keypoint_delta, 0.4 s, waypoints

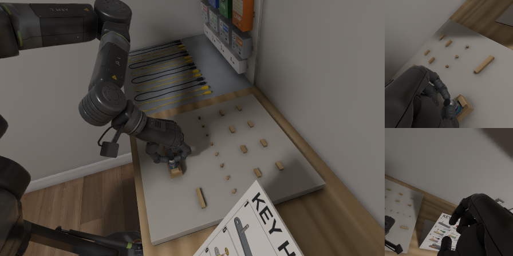R -176 -29 249, 0 100 0, 100 0 1, 11, tips 18 29 106, 17 65 108, 6 44 74, -10 40 66, -21 39 60. L -105 463 355, 0 100 1, -99 0 -10, 4, tips 18 -33 106, 18 -59 108, 7 -45 63, -10 -42 56, -22 -41 51. Base. Camera 533, -8 70 71, 99 12 0

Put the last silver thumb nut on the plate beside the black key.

R500500500496500500505500500t500499500i500500500m500500501r500501500l501500500 L500503500505501500496501499t500494498i501507496m500500500r499499500l500500500 B500500500
